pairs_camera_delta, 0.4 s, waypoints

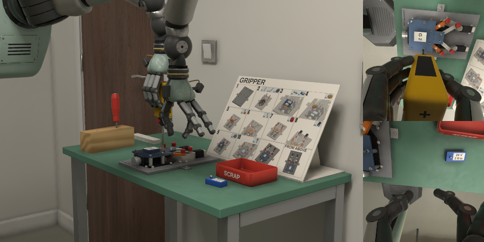R -10 29 1458, 0 99 16, 75 11 -65, 35, tips 0 -27 145, 23 102 129, 0 26 147, -23 102 129. L -55 -58 1593, 0 99 16, 80 -10 60, 36, tips 0 28 145, 23 -24 146, 0 -26 146, -23 -22 146. Base. Camera 414, 0 -99 -17

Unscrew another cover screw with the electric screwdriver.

R: position x=+0 y=+0 z=+0 grip=+1 thumb thumb_x=+0 thumb_y=-1 thumb_z=+1 index index_x=+0 index_y=+0 index_z=+0 middle middle_x=+0 middle_y=+0 middle_z=+0 ring ring_x=+0 ring_y=+0 ring_z=+0 | L: position x=-1 y=+6 z=+1 rotation rx=+0.5 ry=-0.4 rz=+0.0 grip=-14 thumb thumb_x=+0 thumb_y=-28 thumb_z=-11 index index_x=+0 index_y=+16 index_z=-5 middle middle_x=+0 middle_y=+16 middle_z=-5 ring ring_x=+0 ring_y=+14 ring_z=-5 | base forward=+0 left=+0 turn_left=+0.0
